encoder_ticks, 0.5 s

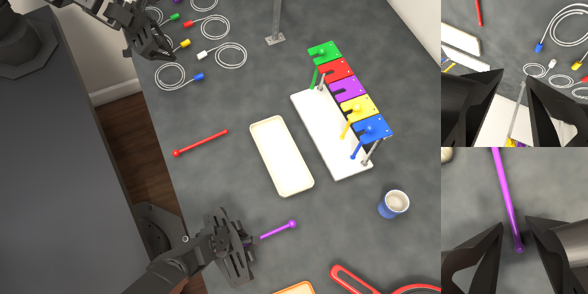R joints 35 9 136 -43 18 -102, 373 -306 14, 41 3 -91, -7 -100 -6, 30. L joints 52 11 98 -23 44 63, 411 117 176, 51 -20 -84, 7 98 -19, 31. Camera 311 -457 831, 13 42 -90, 89 -44 -8
2441,2154,3594,1561,2253,892,30,2636,2171,3163,1782,2554,2770,31

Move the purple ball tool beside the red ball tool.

2440,2157,3594,1560,2250,886,0,2636,2171,3163,1782,2554,2770,30
